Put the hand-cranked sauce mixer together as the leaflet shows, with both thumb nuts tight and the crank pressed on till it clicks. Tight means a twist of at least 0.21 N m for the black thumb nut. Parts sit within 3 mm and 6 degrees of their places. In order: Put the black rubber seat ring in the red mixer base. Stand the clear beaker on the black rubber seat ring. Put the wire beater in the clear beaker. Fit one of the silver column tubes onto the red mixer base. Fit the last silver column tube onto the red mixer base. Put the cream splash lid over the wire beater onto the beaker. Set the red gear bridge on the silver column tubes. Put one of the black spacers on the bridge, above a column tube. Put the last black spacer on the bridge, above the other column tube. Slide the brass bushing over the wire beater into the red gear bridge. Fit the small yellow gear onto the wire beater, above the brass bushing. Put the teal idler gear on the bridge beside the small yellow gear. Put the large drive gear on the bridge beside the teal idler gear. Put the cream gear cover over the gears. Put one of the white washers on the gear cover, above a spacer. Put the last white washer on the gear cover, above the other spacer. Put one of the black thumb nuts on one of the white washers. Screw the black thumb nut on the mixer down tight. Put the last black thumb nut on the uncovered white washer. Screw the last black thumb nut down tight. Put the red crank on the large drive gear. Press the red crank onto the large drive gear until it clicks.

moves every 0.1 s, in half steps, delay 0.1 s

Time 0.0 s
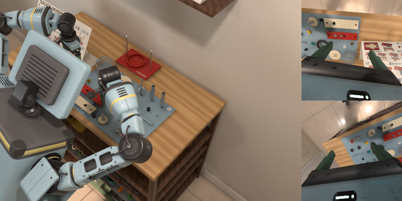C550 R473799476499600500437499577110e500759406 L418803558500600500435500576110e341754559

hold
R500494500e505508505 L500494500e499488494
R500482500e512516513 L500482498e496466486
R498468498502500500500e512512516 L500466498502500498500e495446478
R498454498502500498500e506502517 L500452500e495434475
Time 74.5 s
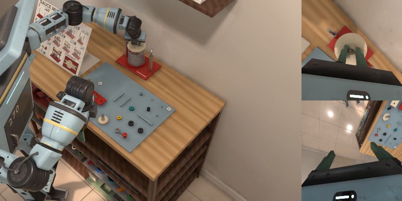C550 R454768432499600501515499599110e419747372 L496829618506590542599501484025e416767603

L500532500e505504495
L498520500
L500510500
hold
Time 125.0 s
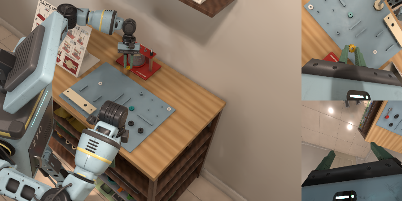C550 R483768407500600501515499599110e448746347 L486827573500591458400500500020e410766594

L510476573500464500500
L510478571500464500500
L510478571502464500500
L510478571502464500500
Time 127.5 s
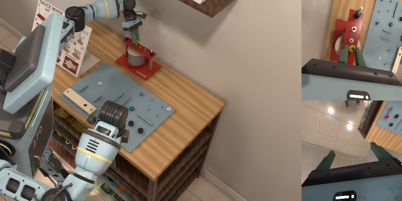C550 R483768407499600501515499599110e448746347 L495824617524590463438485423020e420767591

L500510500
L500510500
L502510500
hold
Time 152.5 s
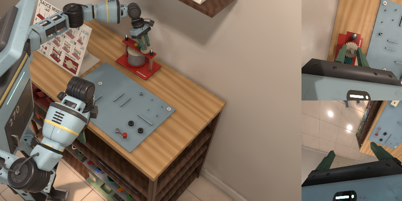C550 R455768431499600501515499599110e420747371 L509823606532591474437500423032e416771602

L500442500
L498434498500502500536
L491442491503516504500
L482452484503530504500
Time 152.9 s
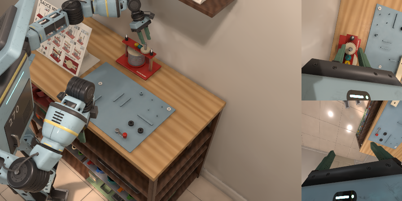C550 R455768431499600501515499599110e419746371 L509810606531591473435500424045e416766602

L475470479503536504500
L472482475505538503500
L470488474505538503500
L468492474505538503500
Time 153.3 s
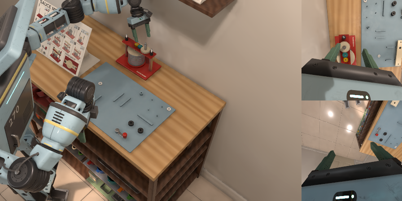C550 R455768431499600501515499599110e419746371 L503804601521593469417500444068e417763602

L468500472505538503500
L468506470505538503500
L466514470505538503500
L464518471504538501500
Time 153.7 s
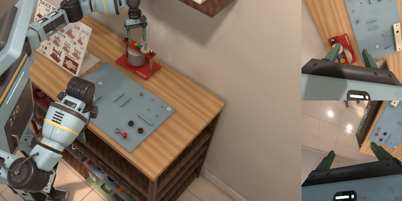C550 R455768431500600501515499599110e419746371 L496804595509594468404500471068e415763603

L464522471504538501500
L463522469504538501500
L463522467504536501500e483500510
L461524467506536501500
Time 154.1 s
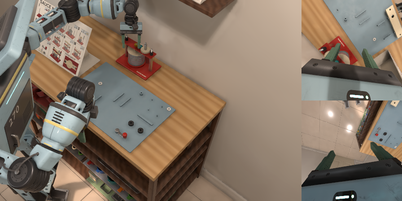C550 R455768431499600501515499599110e419746371 L488809588499595470400499500068e412765606

L461522467504538499500
L461522469504538499500
L461524469504538499500
L461524467504538499500
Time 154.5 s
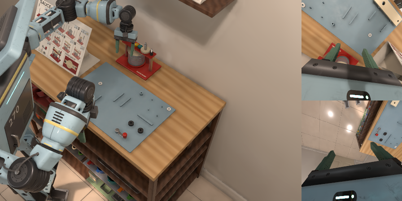C550 R455768431500600501515499599110e419746371 L478815580491597476405499532068e407766608

L461522467506538497500
L461522467506538497500
L461524467504536499500
L463524467504536499500
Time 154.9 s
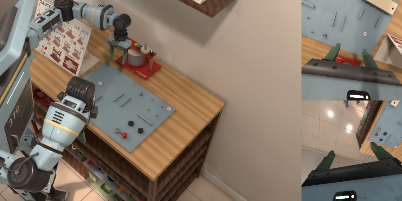C550 R455768431500600501515499599110e419746371 L471819574487597482416499555068e405767610

L461524467504538497500
L461522467503538495500
L461522467501536496500
L461524467502536498500
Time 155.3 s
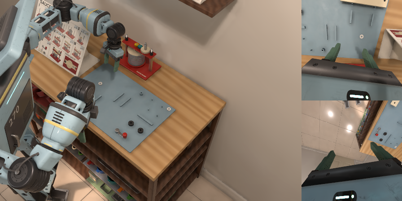C550 R455768431500600501515499599110e419746371 L461825565485598489438499578068e403768611

L461524467504538497500
L461522467503538495500
L461522467501538496500
L463522467501538496500e500498500
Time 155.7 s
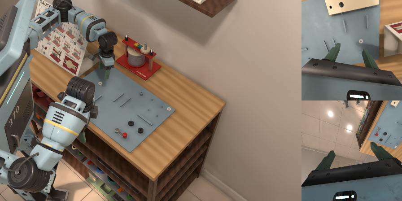C550 R455768431499600501515499599110e419746371 L453830559486599495460499592068e402769611

L463524467501536496500
L463522467499536496500
L461524469499538496500
L463520469501538494500
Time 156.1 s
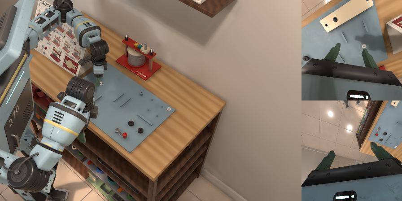C550 R455768431499600501515499599110e419746371 L445835552488599499488499599068e402769611

L463522469501538494500
L466522470499538496500
L466524472499536496500
L468524472497536494500
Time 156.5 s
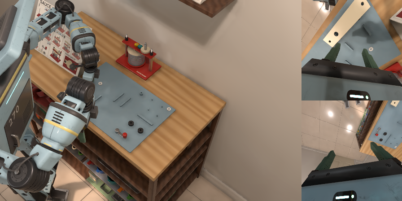C550 R455768431500600501515499599110e419746371 L437840545493600502517499599068e403771610

L468524472497538494500
L468526472499538496500
L470528474497538496500
L475526477497536496500
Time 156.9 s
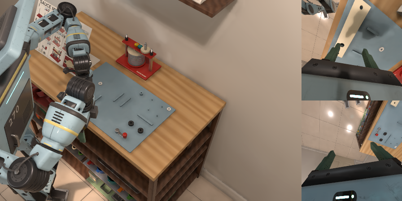C550 R455768431500600501515499599110e419746371 L429846538498600502548499588068e406775608

L477524483497530496500
L484522486497524496500e507504495
L489518491498516498500
L495510497500508500500
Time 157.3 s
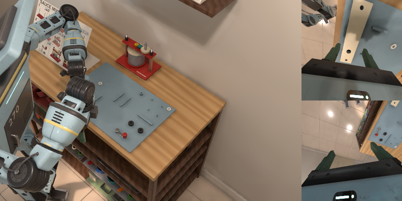C550 R455768431500600501515499599110e419746371 L425851535500600501563499577068e407777607

L498504500500504500500
L500502500
hold
hold
hold
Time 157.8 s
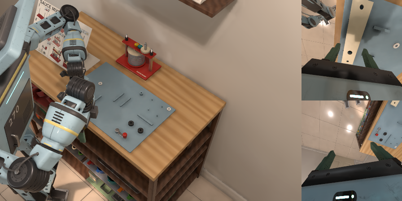C550 R455768431500600501515499599110e419746371 L425852535500600501565499576068e407777607

L500518500
L500536500
L500538500
L502528502
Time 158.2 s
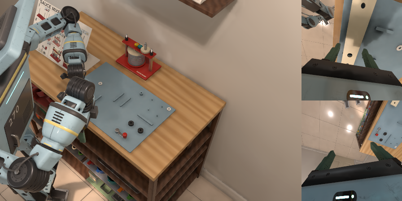C550 R455768431500600501515499599110e419746371 L425857535500600501565499576068e408779607

L500518500
L500512500
L500506500
L500502500
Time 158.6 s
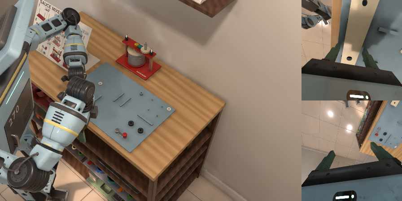C550 R455768431500600501515499599110e419746371 L425860535500600501565499576068e408781606

L500500500500500500474
hold
hold
hold
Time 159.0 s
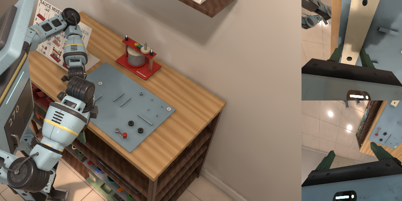C550 R455768431500600501515499599110e419746371 L425860535500600501565499576050e408781606

hold
L500500500
hold
L500500500500500500490
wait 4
L500480500
L502458502
L516438516
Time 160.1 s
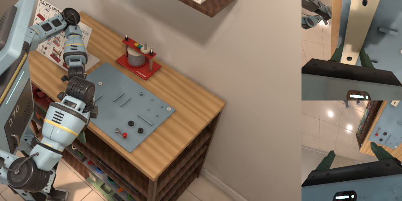C550 R455768431499600501515499599110e419746371 L425859535500600501565499576049e408780606

L535426532
L549430546
L558442557
L563452562
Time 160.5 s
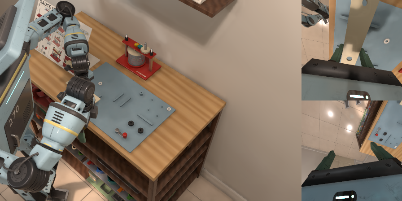C550 R455768431500600501515499599110e419746371 L432844541500600501565499576049e402773611

L567456564500498500500
L567460564
L567462566
L567462566
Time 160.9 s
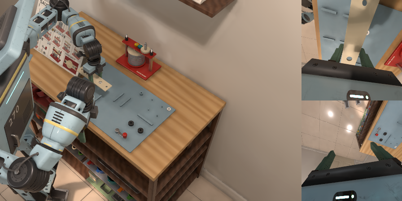C550 R455768431500600501515499599110e419746371 L446834555500600500564500577049e397768613

L567462566
L567460564502498500500
L567460564
L567462566e523488491
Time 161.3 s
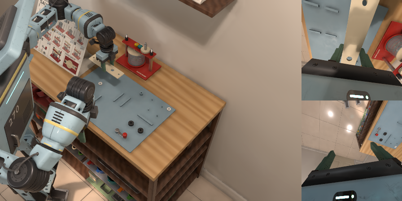C550 R455768431500600501515499599110e419746371 L461826570499600500564500577049e398767613

L567462566
L567460564
L567462564
L569466565
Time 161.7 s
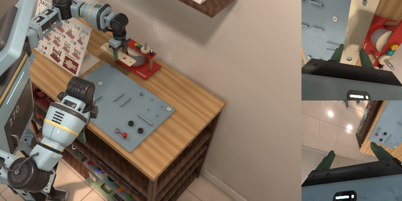C550 R455768431500600501515499599110e419746371 L476817584499600500564500577049e404765610

L567470566502498500500
L558480557
L546492544
L530502528
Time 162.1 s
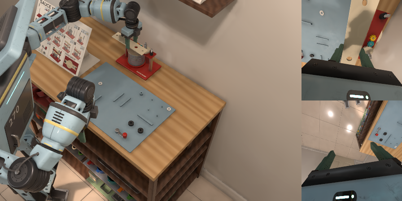C550 R455768431500600501515499599110e419746371 L490811598499600500563501578049e415764604

L516508514
hold
hold
L500502500
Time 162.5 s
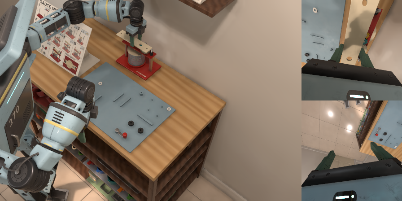C550 R455768431500600501515499599110e419746371 L495812602499600501563500578049e418764601

hold
L500500500
hold
hold
L513504518
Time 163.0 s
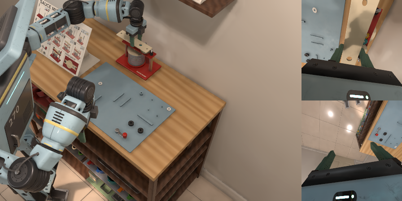C550 R455768431500600501515499599110e419746371 L495812602499600501563500578049e418764601

L525508537
L528510545
L526510543500498498500
L518512530
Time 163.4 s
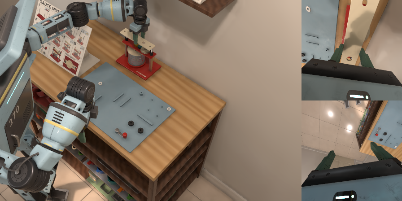C550 R455768431500600501515499599110e419746371 L500814609499600500563501578049e423764596

L508514515
L503518504
L500520502
L500516500
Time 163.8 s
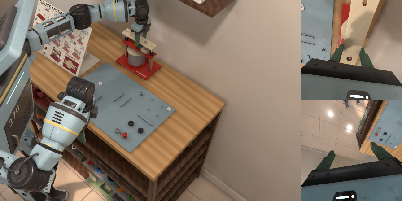C550 R455768431500600501515499599110e419746371 L501817612500600500562500578049e427765593

L500514500
L500514500
L500514500
L500508500
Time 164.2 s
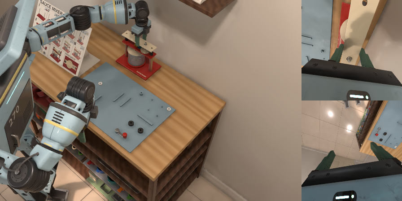C550 R455768431500600501515499599110e419746371 L501821612500600500562500578049e427766593

hold
L500500500
hold
L500502500
L500514500
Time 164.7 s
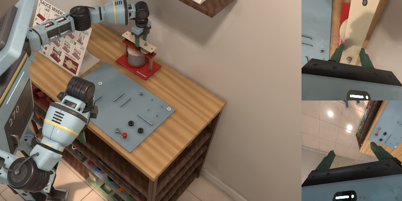C550 R455768431500600501515499599110e419746371 L501821612500600500562500578049e427767593

L500528498
L500524498e500504498
L500512500e502498498
L500504500e500498500
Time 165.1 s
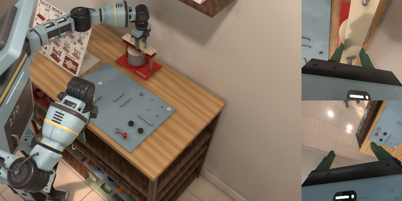C550 R455768431500600501515499599110e419746371 L501826612500600500562500578049e427768593

Le500502500
hold
hold
L500502500500500502519
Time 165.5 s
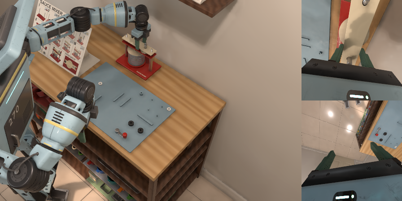C550 R455768431499600501515499599110e419746371 L501826612500600500562500578049e427768593

hold
hold
hold
hold
hold
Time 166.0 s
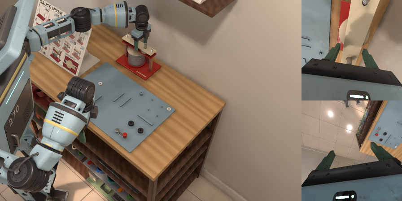C550 R455768431500600501515499599110e419746371 L501827612499600500562500578068e427768592

L500484500
L500466500
L500452500
L496446499500504500468
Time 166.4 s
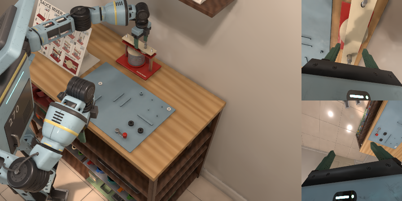C550 R455768431500600501515499599110e419746371 L501822612499600500562500578068e427767592

L477448483502516502500
L457460467505526505500
L442484457507532507500
L435506452507534507500
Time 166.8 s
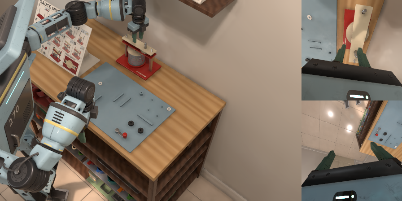C550 R455768431499600501515499599110e419746371 L495812607497600503573500569036e422763598

L432532449507534505500
L430550447507532505500
L430558447505532505500
L430562447505532505500
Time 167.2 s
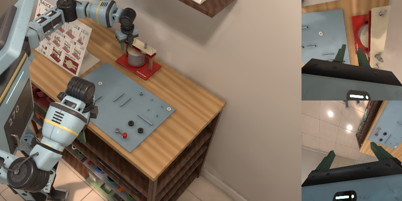C550 R455768431499600501515499599110e419746371 L480819596495599511588499548036e409766607

L430564447507530505500
L430564447507530505500
L432562449506532503500
L433562451508532503500
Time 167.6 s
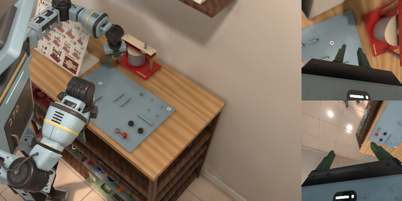C550 R455768431499600501515499599110e419746371 L463834583496598518597500523036e399769612

L435562450508532503500e491504505
L437566452506532501500
L448560461506528501500
L462548471506522501500
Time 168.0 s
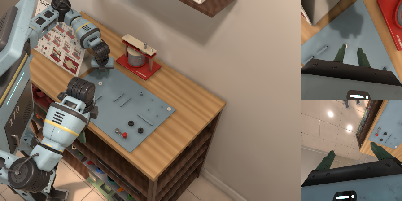C550 R455768431499600501515499599110e420747371 L451847574500597524600500502036e398770613

L477534483504516499500
L489522491502508500500
L497512496
hold
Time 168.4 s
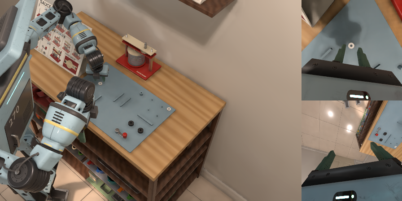C550 R455768431500600501515499599110e419746371 L447854571502596527600500492036e400773612

L500500500
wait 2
L501520506
L500538512
L499534508
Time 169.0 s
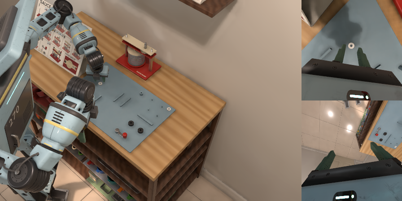C550 R455768431500600501515499599110e419746371 L447855571502596526600500492036e400773612

L500520502
L500514500
L500512500
hold
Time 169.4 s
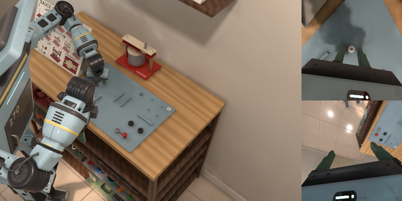C550 R455768431500600501515499599110e419746371 L447861572502596526600500492036e401775611

L500502500
L500502500500502500476
hold
L502502500500500500500
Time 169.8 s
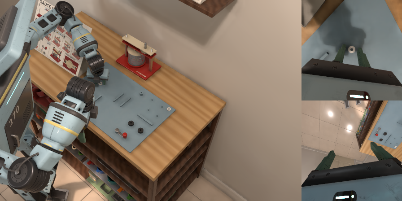C550 R455768431500600501515499599110e419746371 L446862572502596526600500491031e401775611

hold
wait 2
L500502502500500500490
hold
hold
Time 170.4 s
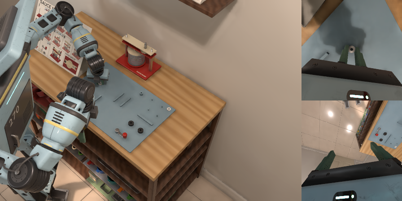C550 R455768431500600501515499599110e419746371 L447862572502596526600500491019e401775611

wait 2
L500482502
L503460504
L511434519500504500500
L521420537500508500500
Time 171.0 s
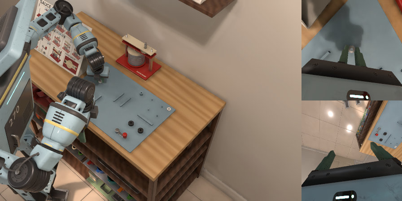C550 R455768431500600501515499599110e419746371 L447856573502596526600500491020e399773612

L531420552500510500500
L539428563500512500500
L544436571500512500500
L546440574500512500500
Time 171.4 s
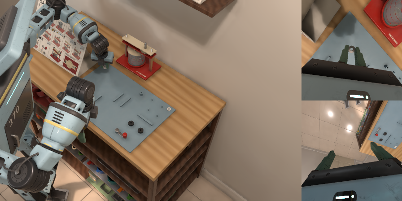C550 R455768431500600501515499599110e419746371 L455838585504597526598500483019e392768615

L547444576500512500500
L547444576502512500500
L547444576502512500500
L547446576500514500500
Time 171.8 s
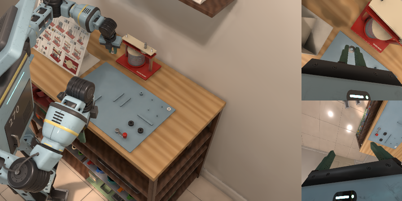C550 R455768431500600501515499599110e419746371 L466824604507597525596501473019e390766616

L549448578500514500500
L549452576502512500500
L541468567502512500500e525490491
L534486554502512498500
